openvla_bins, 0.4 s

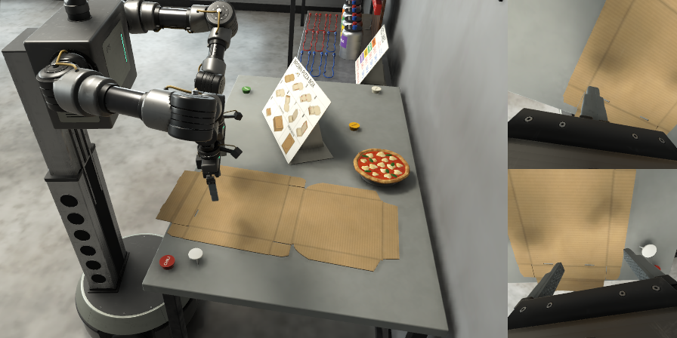R -120 49 1321, 9 78 62, 1 63 -78, 110. L -113 -62 1539, 17 77 61, 1 62 -78, 0. Base. Camera 1022, 0 -78 -62

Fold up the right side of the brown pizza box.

128 128 128 128 128 128 255 128 128 128 128 128 128 1 149 126 94
